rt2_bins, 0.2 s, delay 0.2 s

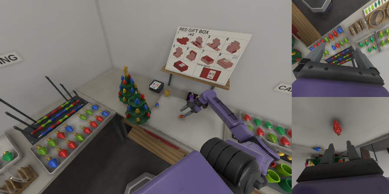R 370 -500 82, 20 55 -81, -97 23 -9, 41. L 475 400 424, 0 0 -100, 21 98 0, 94. Base. Head -28 46. Camera 121 -38 711, 61 -33 -72, -47 -88 0

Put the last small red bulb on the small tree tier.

0 129 126 125 131 128 127 145 128 128 128 128 128 128 0 128 128 128 128 128
